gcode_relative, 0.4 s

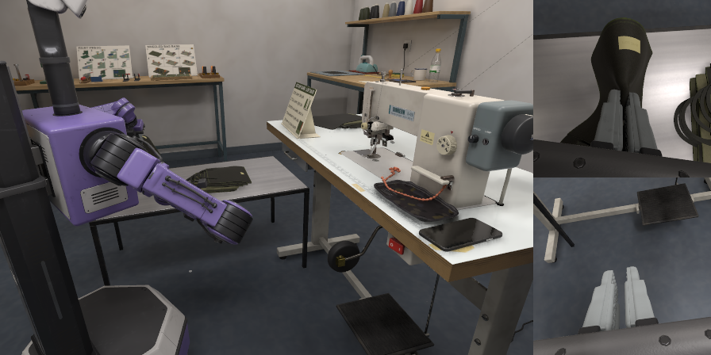R 391 -163 560, 68 -36 -64, -47 -88 0, 13. L 453 501 705, 40 41 -82, 72 -69 0, 8. Base. Camera -213 -988 1127, 66 65 -38, 70 -72 -1

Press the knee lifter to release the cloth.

T2 G91 G1 X0.3 Y21.2 Z-78.3 A3.1 B-2.9 C0.6 S5.8
